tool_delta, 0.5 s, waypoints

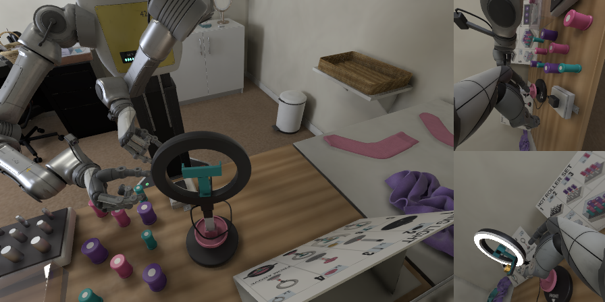R -204 386 328, 99 0 11, 11 0 -99, 34, tips 13 16 134, 16 86 135, 7 47 80, -11 43 71. L -244 460 524, 70 70 -9, 7 6 100, 41, tips 12 -12 134, 16 -90 136, 7 -47 80, -11 -43 71. Base. Camera 1405, -2 66 75, 100 3 0

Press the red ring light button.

R500498502501500500501t501501500i500500500m500500501r500500500 L500500500500500500501t500500500m500500499r500500499 B500500500
